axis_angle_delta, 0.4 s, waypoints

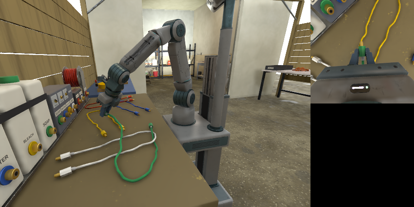R 526 118 94, 42 -30 -86, -61 -79 -2, 21. Base. Camera 410 800 350, -19 -93 -32, -98 21 -3

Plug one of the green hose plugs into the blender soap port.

position: 8.3 -1.6 -0.3; rotation: 0.04 -0.04 1.00 28.8; gripper: 0.0
base: 0.0 0.0 0.0
